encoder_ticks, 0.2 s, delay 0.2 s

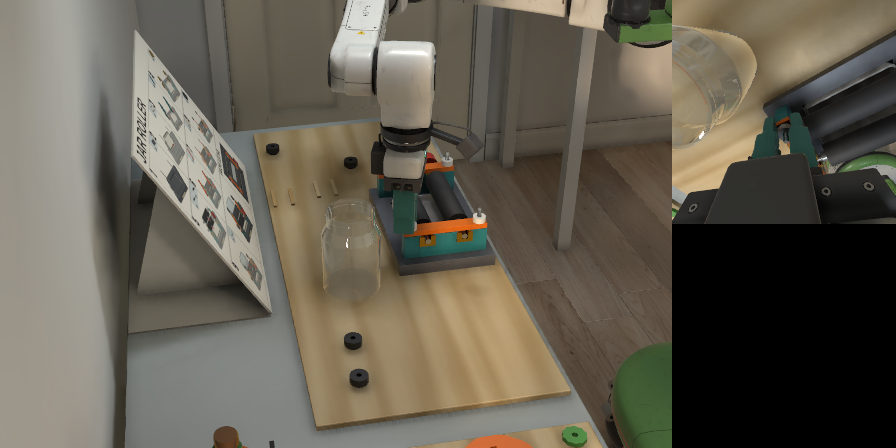R joints 31 93 -95 109 -89 85 -87, 711 167 85, 0 0 -100, -26 -97 0, 16. Torso joints 324. Base. Camera 884 1283 796, -6 -84 -54, -100 8 -3
2400,3105,968,3285,1036,3011,1053,16,324,0,0,2048

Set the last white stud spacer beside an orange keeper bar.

2399,3105,968,3285,1036,3011,1052,31,324,0,0,2048
